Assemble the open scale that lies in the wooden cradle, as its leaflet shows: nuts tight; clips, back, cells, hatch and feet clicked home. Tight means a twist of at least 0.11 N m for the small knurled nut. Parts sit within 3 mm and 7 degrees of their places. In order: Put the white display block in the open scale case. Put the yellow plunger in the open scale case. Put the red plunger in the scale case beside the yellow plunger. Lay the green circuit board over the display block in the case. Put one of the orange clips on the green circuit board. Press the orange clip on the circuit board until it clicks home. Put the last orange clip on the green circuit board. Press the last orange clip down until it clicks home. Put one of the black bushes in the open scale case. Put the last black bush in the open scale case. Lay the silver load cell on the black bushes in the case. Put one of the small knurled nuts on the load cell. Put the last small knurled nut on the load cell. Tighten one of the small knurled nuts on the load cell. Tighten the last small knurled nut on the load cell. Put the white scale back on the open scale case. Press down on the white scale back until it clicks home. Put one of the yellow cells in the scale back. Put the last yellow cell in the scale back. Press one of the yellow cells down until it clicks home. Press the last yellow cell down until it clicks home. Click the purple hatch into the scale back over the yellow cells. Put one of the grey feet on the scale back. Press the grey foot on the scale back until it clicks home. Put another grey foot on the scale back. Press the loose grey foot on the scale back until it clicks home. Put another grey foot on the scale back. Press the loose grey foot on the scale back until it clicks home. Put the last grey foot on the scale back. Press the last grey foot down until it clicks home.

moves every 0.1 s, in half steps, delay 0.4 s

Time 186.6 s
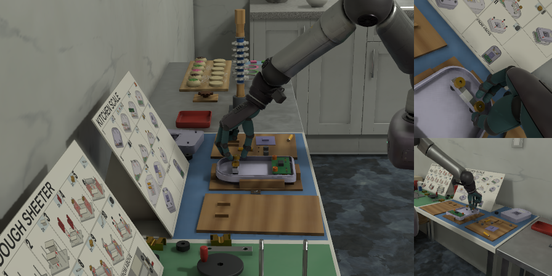C519 R515647640501600501403501477023t515528624i524566625m506566625r490540566l479539560e583545592

hold
Rt500505500i500496500m500496500
R502500500t500504500i500496500m500496500
Rt500499500i500496500m500496500
Rt501509497i499497499m500497498r500500499
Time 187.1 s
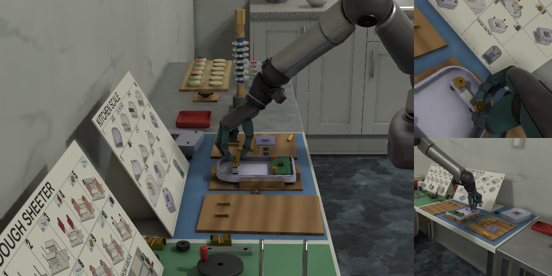C519 R515647641501600501403501477019t515530624i524564625m506564625r490540566l479539560e583546592

Rt503529488i498489496m499489494r500500497l500500498
Rt506543476i497482491m499482489l501500497
Rt506541476i497479490m499481490r500500497
Rt505540476i496478489m499481490r500500497l501501497
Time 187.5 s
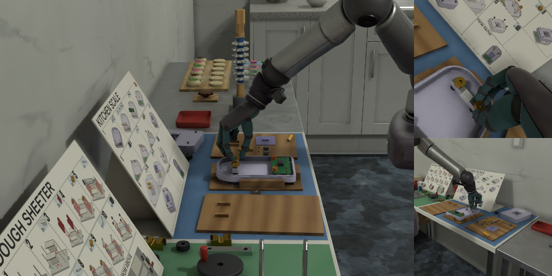C519 R515647640501600501403501477012t515532625i524559625m506560625r490540566l479539560e583546592

Ri493477489r500500497
Rt500536479i492482491m495485492r500500497l500500498
Rt498532484i498484493m495490495r500501497l500500498
Rt498528487i499485494m497491496l500500498
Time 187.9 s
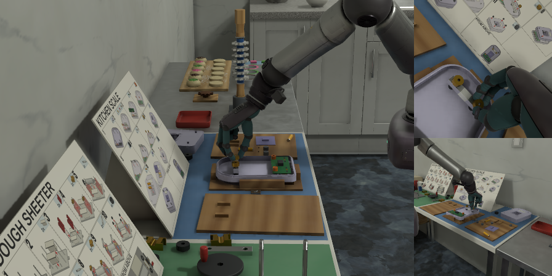C519 R515647642500600501403500478007t519536624i529560625m509558624r490540563l479539557e583546592

R502498498498502500500t500526488i498485494r500501497l500501498
R500498498498524500500t501526488m501490495l500501498
R500498498498550500500i497484494r500501498
R500498498500568500500t501528487m500490495l500501499e541500456
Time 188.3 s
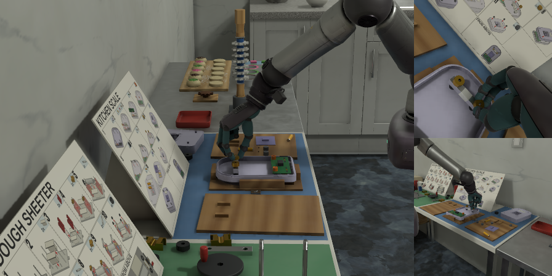C519 R515648641500600501403500477007t516537623i524560625m505558624r490541559l479540554e583546591

R500498498500576500500
R500500500500578500500e541504458
R500500502500576500500t506526488i497487495r499501500
R500498502500556502500
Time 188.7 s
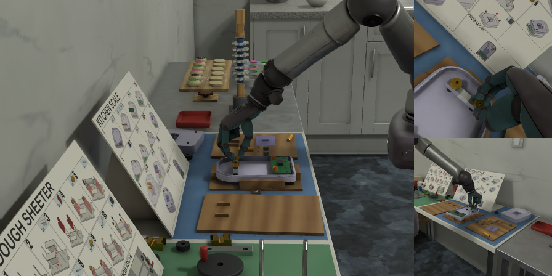C519 R515647641501600500400501493008t515536623i524559624m506559624r490542556l478541551e585545590

Rt511525489i498489495m499487494
R502498502500514502500
Rt513526488
Rt514527487m499486493
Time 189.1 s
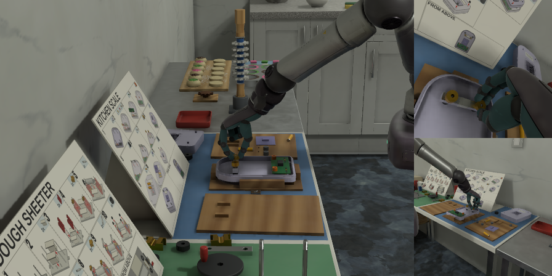C519 R515648640501600500407501536007t508537623i523557624m506561624r490542556l478542551e592546583

Rt515528487m499485493
Rt515530486i497489495
Rt510519493i498493497m500490496
Rt501503499i500499499m501498499
